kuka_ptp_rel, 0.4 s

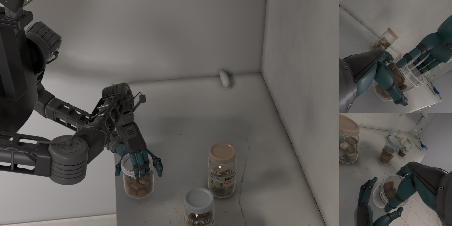R joints 80 -10 -99 88 58 -112 141, 404 126 153, -1 0 -100, 71 -71 -1, 96, tips 14 -9 124, 21 103 125, 4 103 125, -13 98 122. L joints -36 13 -5 122 95 -15 -3, 399 131 104, 44 -89 -14, -89 -45 1, 96, tips 15 21 118, 21 -115 119, 4 -115 120, -13 -116 116. Torso joints 484. Base. Camera 981 -1034 1349, -29 73 -61, 94 35 -3

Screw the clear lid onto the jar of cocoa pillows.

R: PTP_REL {A1 -0.09, A2 0.08, A3 0.07, A4 0.05, A5 0.04, A6 0.08, A7 -0.01}
R: GRIP(82.5)
L: PTP_REL {A1 0.12, A2 -0.46, A3 -0.04, A4 -0.39, A5 0.38, A6 -0.24, A7 -0.79}
L: SET_thumb({thumb_x -0.1, thumb_y 1.0, thumb_z -1.0})
L: SET_middle({middle_x -0.1, middle_y -1.0, middle_z -0.9})
L: SET_ring({ring_x -0.1, ring_y -1.5, ring_z -1.0})
